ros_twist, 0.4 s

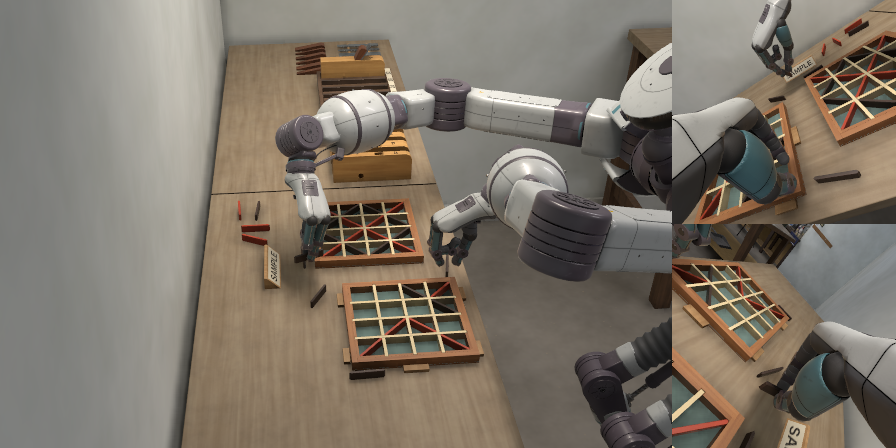R 876 -71 79, 15 13 -98, -19 98 10, 0, tips 21 47 153, 25 69 155, 9 55 84. L 576 -22 73, 7 1 -100, -99 -13 -7, 5, tips 22 -40 153, 24 -76 155, 9 -54 93. Base. Camera 898 1373 1109, -5 -83 -55, -100 7 -2

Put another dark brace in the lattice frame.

right_twist: {linear: {x: -0.196, y: 0.103, z: -0.009}, angular: {x: 0.00, y: 0.03, z: 0.51}}
right_gripper: {position: 0.000}
right_thumb: {thumb_x: 0.000, thumb_y: 0.000, thumb_z: 0.000}
right_index: {index_x: 0.000, index_y: 0.000, index_z: 0.000}
right_middle: {middle_x: 0.000, middle_y: 0.000, middle_z: -0.002}
left_twist: {linear: {x: -0.011, y: -0.092, z: -0.031}, angular: {x: 0.01, y: 0.00, z: -0.37}}
left_gripper: {position: 0.005}
left_thumb: {thumb_x: 0.000, thumb_y: 0.000, thumb_z: 0.000}
left_index: {index_x: 0.000, index_y: 0.000, index_z: 0.000}
left_middle: {middle_x: 0.000, middle_y: 0.000, middle_z: 0.000}
cmd_vel: {linear: {x: 0.000, y: 0.000}, angular: {z: 0.000}}
